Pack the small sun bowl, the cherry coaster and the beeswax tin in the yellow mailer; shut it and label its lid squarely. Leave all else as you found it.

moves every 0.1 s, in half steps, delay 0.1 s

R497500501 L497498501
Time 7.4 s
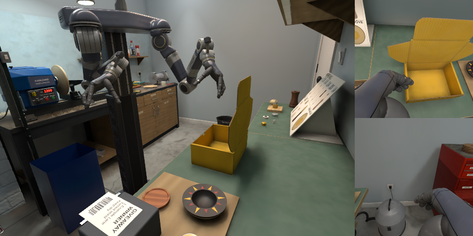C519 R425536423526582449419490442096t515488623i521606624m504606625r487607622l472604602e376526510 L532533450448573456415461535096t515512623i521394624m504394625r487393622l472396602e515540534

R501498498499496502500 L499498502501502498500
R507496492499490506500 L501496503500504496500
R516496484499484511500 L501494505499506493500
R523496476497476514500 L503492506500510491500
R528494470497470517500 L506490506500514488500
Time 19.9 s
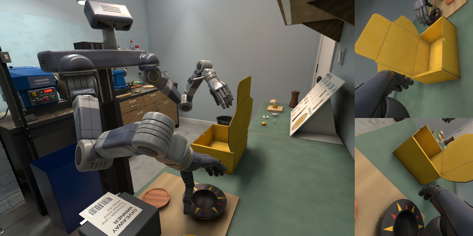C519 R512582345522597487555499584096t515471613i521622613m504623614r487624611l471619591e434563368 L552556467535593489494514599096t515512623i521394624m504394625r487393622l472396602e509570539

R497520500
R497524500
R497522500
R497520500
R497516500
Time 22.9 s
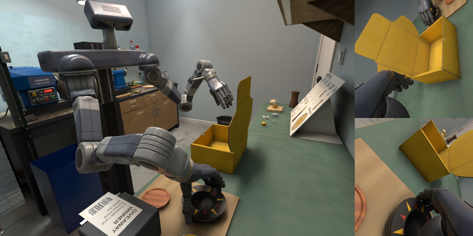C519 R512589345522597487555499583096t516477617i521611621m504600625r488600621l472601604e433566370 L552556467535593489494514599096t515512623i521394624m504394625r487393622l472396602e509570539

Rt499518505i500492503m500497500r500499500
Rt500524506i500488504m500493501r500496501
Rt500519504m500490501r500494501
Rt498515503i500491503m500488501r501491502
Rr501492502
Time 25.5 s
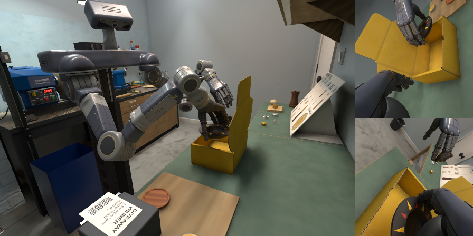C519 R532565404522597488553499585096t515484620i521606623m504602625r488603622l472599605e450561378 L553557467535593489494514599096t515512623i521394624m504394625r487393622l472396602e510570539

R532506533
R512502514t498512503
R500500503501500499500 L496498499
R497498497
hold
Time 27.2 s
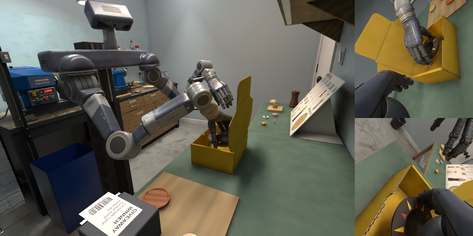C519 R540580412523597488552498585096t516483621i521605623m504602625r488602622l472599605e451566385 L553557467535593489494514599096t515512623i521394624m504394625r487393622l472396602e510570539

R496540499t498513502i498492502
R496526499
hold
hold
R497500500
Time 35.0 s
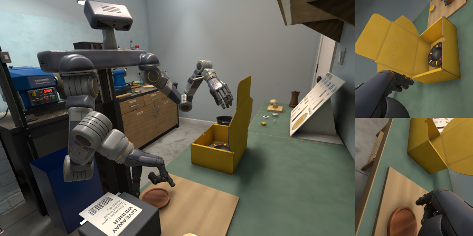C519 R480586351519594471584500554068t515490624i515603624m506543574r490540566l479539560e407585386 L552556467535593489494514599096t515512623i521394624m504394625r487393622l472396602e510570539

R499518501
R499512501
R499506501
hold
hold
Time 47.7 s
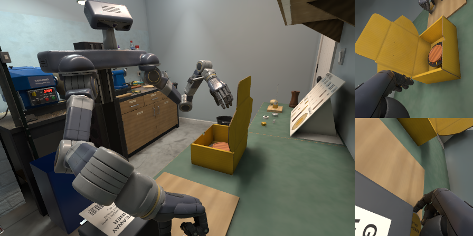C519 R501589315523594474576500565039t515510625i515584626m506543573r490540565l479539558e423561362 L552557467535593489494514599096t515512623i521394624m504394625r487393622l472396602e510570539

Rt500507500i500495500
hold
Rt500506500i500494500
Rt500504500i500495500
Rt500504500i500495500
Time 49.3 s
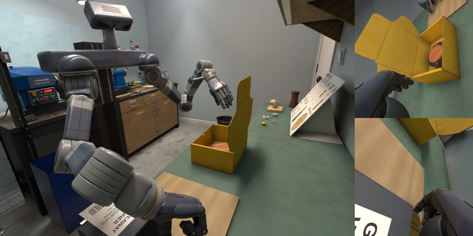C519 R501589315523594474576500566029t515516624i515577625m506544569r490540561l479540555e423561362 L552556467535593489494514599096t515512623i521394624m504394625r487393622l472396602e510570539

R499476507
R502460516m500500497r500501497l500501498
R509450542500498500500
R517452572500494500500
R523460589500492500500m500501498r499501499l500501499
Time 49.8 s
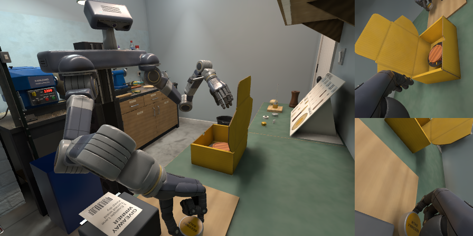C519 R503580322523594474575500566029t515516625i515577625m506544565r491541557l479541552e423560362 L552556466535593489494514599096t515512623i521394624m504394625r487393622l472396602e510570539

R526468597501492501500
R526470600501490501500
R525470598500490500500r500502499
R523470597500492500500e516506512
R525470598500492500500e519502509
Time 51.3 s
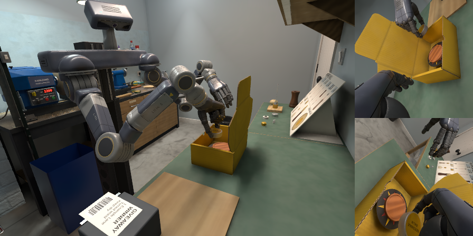C519 R532563401528594481556500583030t515516625i515577625m506545563r490543556l478542551e447563377 L552556467535593489494514599096t515512623i521394624m504394625r487393622l472396602e510570539

R541518556500494497500
R526512533501496499500
R509504514
R500500503
hold
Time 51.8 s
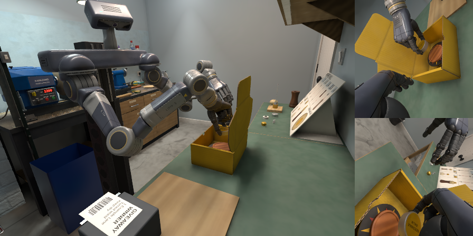C519 R541567412529594483552500585030t515516625i515577625m506545563r490543556l478542551e454561382 L553557467535593489494514599096t515512623i521394624m504394625r487393622l472396602e509570539

hold
hold
hold
R496498496
hold
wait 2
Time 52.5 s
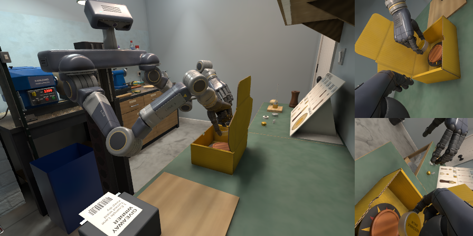C519 R541567412529594483552500585030t515516625i515577625m506545563r490543556l478542551e453561382 L553557467535593489494514599096t515512623i521394624m504394625r487393622l472396602e509570539

R497518500
R497540500
R497552500
R497552500
R499540499
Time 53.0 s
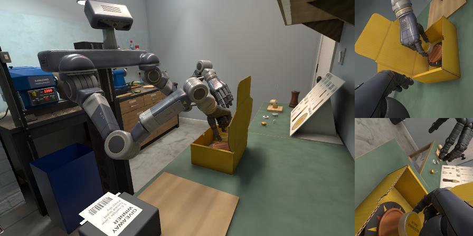C519 R541573412529594483552499585030t515516625i515577625m506545563r490543556l478542551e451565383 L553557467535593489494514599096t515512623i521394624m504394625r487393622l472396602e509570539

R497526500
R497512500
hold
hold
Rt500514498i502486498
Rt500505500i501495500
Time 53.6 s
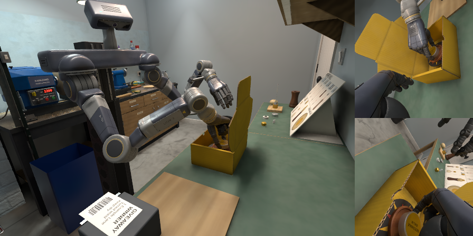C519 R541581412529594483552499585030t515516625i515577625m506545563r490543556l478542551e448568384 L552556467535593489494514599096t515512623i521394624m504394625r487393622l472396602e509570539

Rt500499500i500501500
Rt500498500i499502500
Rt500497500i499503500
Rt500496500i500504500
Rt500493500i500506500m500499505r500498504l500499502
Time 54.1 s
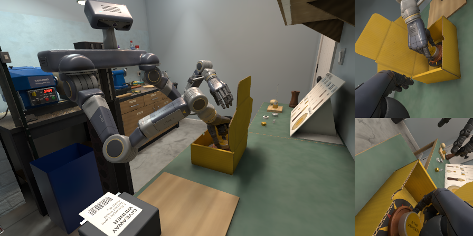C519 R541581412529594483552500585035t515513625i515580626m506545563r490543556l478542551e448568384 L553557467535593489494514599096t515512623i521394624m504394625r487393622l472396602e509570539

Rt500495500m500500506r500499503l500498505
Rm500500506r500498507l500499504
Rm500500506r500499504
Rm500499505r500500504l501500502
Rr500500502
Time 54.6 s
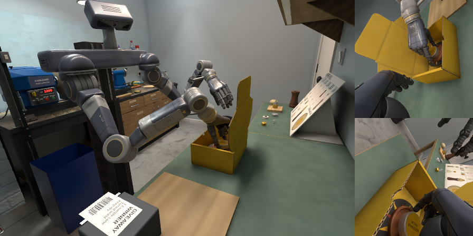C519 R541581412529594483552499585042t515507625i515586626m506544572r490541562l478540556e448568384 L552557467535593489494514599096t515512623i521394624m504394625r487393622l472396602e509570539

Rm500500502r500500502l500500502
Rr500500502l500500502
Rr500500502
R497496500r500499501 Lt500496501i500504501m500504500r500504500l500503502
R497482500 L496498490501506501500t500489501i500512501m500512500r500512500l500509505
R497466500l500499501 L492500479502514504500t500489501i500513501m500512500r500512500
R493444499500504497500 L488502466502522507500t500487500i500511500m500512500r500512500l501509504
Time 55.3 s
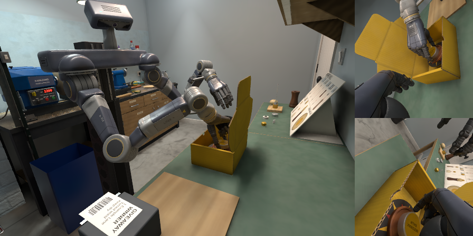C519 R541580412529594483552500585042t515507625i515586626m506544574r490540566l478540559e449567384 L552556466534593489495513599093t515507624i521400626m504399625r488399622l472399604e510569539

R487428496503508494500 L488504458503528508500t500489500i500511500m500512500r500512500l501510503
R481428493507516490500 L486510454504532510500t500488500i500511500m500512500r500512500l500510502
R474438492511522486500l501500500 L486516454504532510500t500487500i500511500m500512500r500512500l500512501
R470444491511524483500 L485522455504532510500t500489500i500511500m500512500r500512500l500512500
R469450489510524484500e479514491 L485524455503534508500t500490500i500511500m500512500r500512500l500511500
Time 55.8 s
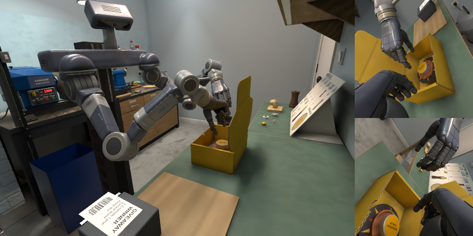C519 R537563411534592483561491578042t515507625i515586626m506544574r490540566l478539560e449565382 L549559455522596485521511597054t515488625i521419626m504419625r488419622l472416609e516565533

R470452491511524486500 L488526455503534508500t500492500i500506500m500505500r500505500l500504500
R472454492512524484500 L489530456504532510500t500498500i500504500m500504500r500504500l500504500
R473454491510524484500 L489542465503526508500t500497500l500502500
R474456492508524486500 L489554473503518506500t500496499i500504499m500502499
R479466496508518488500 L494552486500510503500t500498500i500501500m500501500e493512493
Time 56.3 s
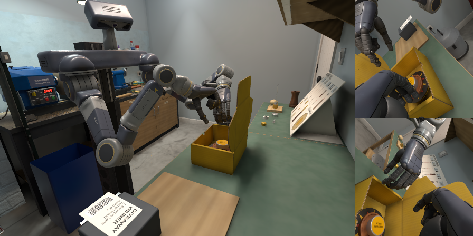C519 R531551408544588484574475562042t515507625i515586626m506544574r490540566l479539560e444569381 L546567443510598484546510588034t515478625i521430626m504430625r488429622l472427609e521563524

R484478499505510491500 L497540497500504500500
R493488499503506497500 L499522501
R496496499500502500500
hold
L497498500
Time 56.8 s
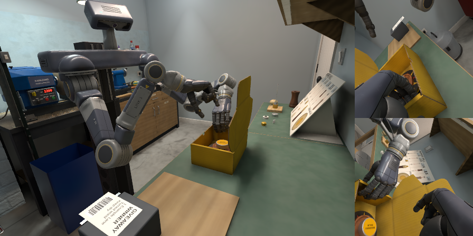C519 R527544407548586483579466551042t515507625i515586626m506544574r490540566l479539560e443570382 L545578441506598484552510585030t515476624i521431626m504431625r488430622l472428609e519566523

hold
hold
R499498501
R500500503
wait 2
R497498500
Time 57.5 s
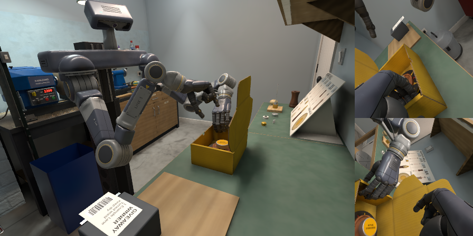C519 R527544408548586482579466551042t515507625i515586626m506544574r490540566l479539560e443570382 L545578441507598484552510585030t515476625i521431626m504431625r488430622l472428609e519566523

hold
Ri501501500m500500501
Rt500496500i502506500m499501511r500499505l500500501
Rt500489500i503513500m498511532r499501524l501498514
Rt500483499i505517499m498541546r496526550l499510538
Rt500485498i504511499m499554537r497558549l493541546
Ri503507498m500544516r499558528l491562527
Ri501503499m500523501r501541505l494552503
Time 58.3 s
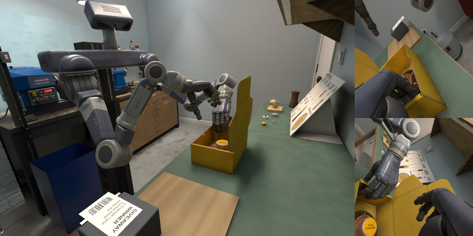C519 R527544407548586482579466551077t515493624i519602625m504568618r488551608l479541589e444570382 L545578441507598484552510585030t515476625i521431626m504431625r488430622l472428609e519566523

Rm500512500r501518498l500523495
Rm500507500l501508497
hold
Rl500503499
R500496500501502499500t500512502i500489502m500493500r500494500l500498501 Lt500493500i500506500m500507500r500507500l500507500
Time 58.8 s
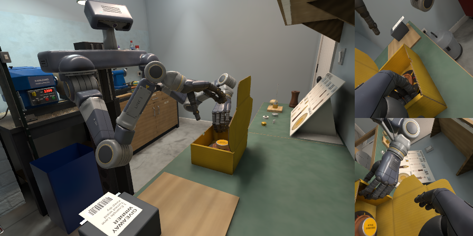C519 R527544408548586482579466552096t515488623i521606624m504606625r488606622l472602604e444570382 L545578441507598484552510585030t515476625i521431626m504431625r488430622l472428609e519566523

R501490499503506494500t500517501i500483501m500488500r500488500l500491505 Lt500489500m500510500r500511500l500511500
R506480497505514491500m500488500r500489500l500490505 Lt500495500i500507500m500505500r500505500l500505500
R511470494510520487500t500511500i500490500m500488500r500489500l500490504 Lt500495500i500506500m500505500r500504500l500505500
R515462493511524483500m500488500r500489500l500490502 Lt500495498i500504499m500502499r500502500
R517460491511528483500t500506500i500494500m500490500r500489500l500495501 Lt500499500m500502500
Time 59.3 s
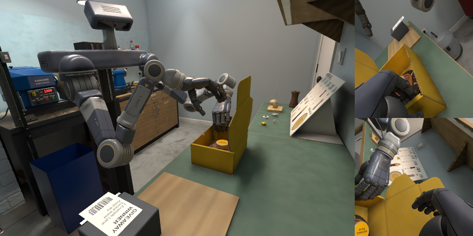C519 R529541407551584482581461544072t515504624i521589625m504594625r488595622l472593608e445570383 L545578441507598484552510585015t515468625i521438626m504439626r488438622l472436609e519566523

R518460493511528483500i500496500m500495500r500496500l500499499 Lt500496499i500504499m500502499
R518460493512528481500t500503500i500499500m499500500r499497500l500501498 Lt501490497i500507498m500503499r500506500l501506500
R517460491512528481500t501511500i500496500m500498500 Lt501485495i500508497m500504498r500505500l500503500
R517460491512528481500t500501500i500499500m500499500l499501498 Lt501489496i499506498m500503499r500503499l500504500
R518460493512528481500t500498500 Lt501491497i499505499r500504498
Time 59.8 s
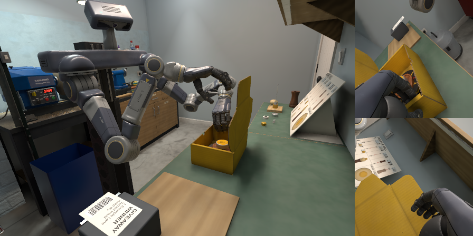C519 R535529404560576476580442514054t515514624i521583626m504583625r487583622l473583610e450569387 L545578441507598484552510585006t515464624i521444625m504442625r487443623l472442610e519566523

R518460493511528483500 Lt501492497i500504499m500501499r500503499l501502499
R518462493511528483500 Lt501493498i500503499m500501500r501502499l501503499
R520468491512528481500 Lt500494498i500502499m500500501l501502499
R524474490512528481500 Ll500501500
R528480488511528483500 Lt500495499i500502500r500501500
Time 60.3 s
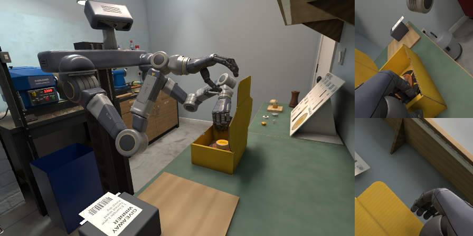C519 R541519401564570468571430489055t515512624i521582625m504582625r487583622l472585609e457566393 L545578441507598484552510585007t515465624i521444625m504443625r487443622l472443610e519566523

R528488488510524484500 Lt500496499i500501500m500500499
R521494490507518487500 Lt500497499
R513496493503512491500 Lt500498500r500502499l501502499
R506498497 Lt500499500i500501500
Lt500497499
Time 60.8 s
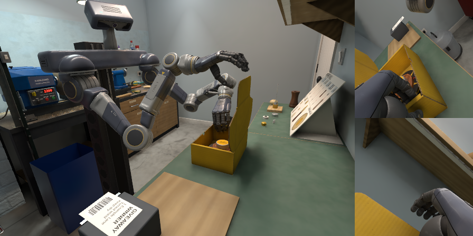C519 R549515398566564460555423467055t515512624i521582625m504582625r487583622l472585609e461564398 L545578441507598484552510585008t515465624i521443625m504442625r487443622l472443610e519566523

Lt500498499l501500500
Lt500499500m500499501
hold
Lt500498499l500501500
R496500499 Lt500497500m500501500
Lt500498500
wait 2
R510512493 Lt500499500r500501500
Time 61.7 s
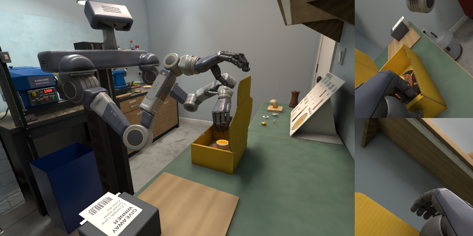C519 R549515398566563459554423467055t515512624i521582625m504582625r487583622l472585609e461564398 L545578441507598484552510585008t515466625i521443625m504442625r487443622l472442610e519566523

R521528487e489508495
R521544487e481516493
R517552488501502499500 Lr500502499
R511546491
R508532494499500499500
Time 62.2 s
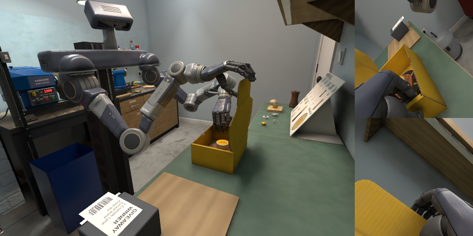C519 R554524395566563459554423467055t515512624i521582625m504582625r487583622l472585609e457568397 L545578441507598484552510585008t515466625i521443625m504442625r487443622l472442610e519566523

R501518499493500487500
R493506502487500476500
R487504505482500472500
R487504505482500469500l501498501
R487506505482500469500
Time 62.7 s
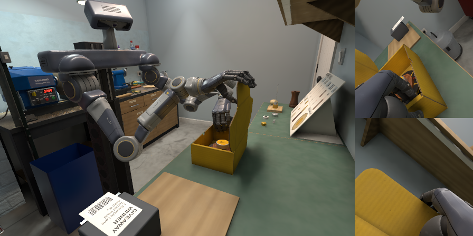C519 R554528395574549454542413474055t515512624i521582625m504582625r487583622l472586608e449576398 L545578441507598484552510585008t515466625i521443625m504442625r487443622l472442610e519566523

R486508506484500474500
R482514510491500483500l500496501
R475522515
R471532516500502497500l500495501
R474542516l500492502
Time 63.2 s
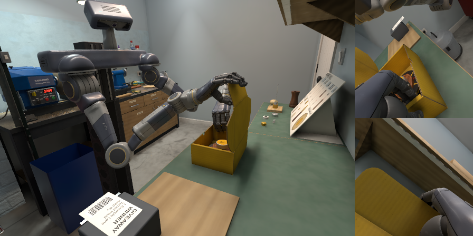C519 R549529398582529450525404485055t515512624i521582625m504582625r487583622l472589608e440583401 L545578441507598484552510585009t515466625i521443625m504442625r487443622l472442610e519566523

R478554512503500500500
R483558509i500498500l501490502
R487544507l501491502 Lr500501500
R490534504
R497530500
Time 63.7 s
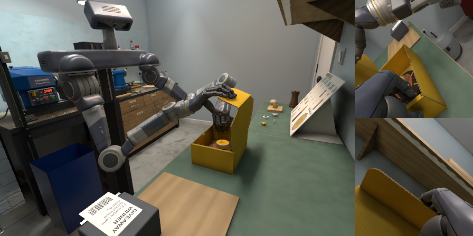C519 R543540401581529450525404486056t515512624i521582625m504583625r487583622l473582610e430589405 L545578441507598484552510585009t515466625i521443625m504442625r487443622l473443610e519566523

R503528497m500498500r501499500l500497500
R504524496m500497500l500497500 Lr501502499
R504518496i500496500l500503499
Rm500496500r500498499l500506499
Rm500495499
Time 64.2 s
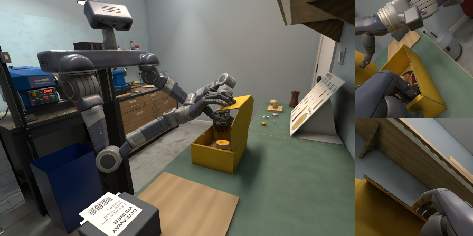C519 R543545401582528450524404485058t515512624i521584625m504584626r488583622l473578610e428590406 L545578441507598484552510585009t515466625i521443625m504442625r488443622l473443610e519566523

Ri501495500 Lr500501500
Rm500495499l499501500
Ri500495500m500495500
Ri500495500m500495500r500500501
R500500497i500495500m500495500r500501501 Lt500499500
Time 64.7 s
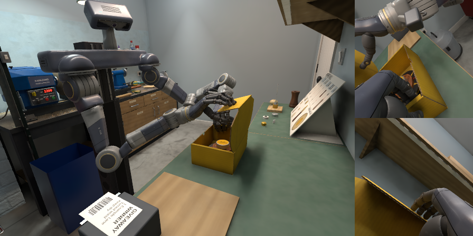C519 R543545401582528450524404485057t515512624i521583625m504583625r488582621l472584609e427590406 L545578441507598484552510585009t515466625i521443625m504442625r488443622l473443610e519566523

R501484493i500495500 L500496500i500500499r500501500
R503464489i500495500m500495499 L500488500499498501500t500501500i500499500m500499500r500499500l500499500
R501442482e531484479 L499468501496492502500t500503500i500497500m500497500r500497500l500497500
R492430470503500503500m500498500e528482474 L500450506490484502500t500504500i500496501m500496500r500496500l500496500
R468446450507494510500i500502500m500502501e501492476 L519448521486476503500t500505500i500494500m500495500r500496500l500494500
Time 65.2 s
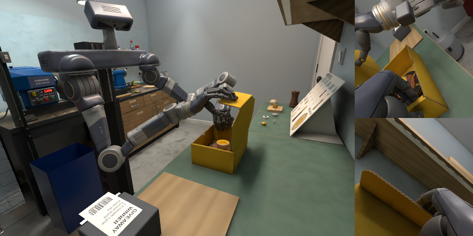C519 R544540400582529450525404485052t515512624i521579626m504579625r488583622l472584609e431588404 L545576441506598483551511585010t515467625i521443625m504442625r487442623l473442610e519565523

R447470430510490515500i500504500m500504501e470502474 L539456534483470503500t500511499i500488500m500488500r500489499l500487500
R436486422510486518500e457504467 L552468544480468503500t500517499i500482500m500483500r500485499l499485500
R436496419512486520500e454498459 L558476550480468503500t500516500i500483500m500486500r500481499l499481500
R444504416513484521500e456488444 L562480551482468505500t500510500m500490500r500489500l500487499
R460512415513484524500e462476430 L563480549482468505500m500495500r500493500
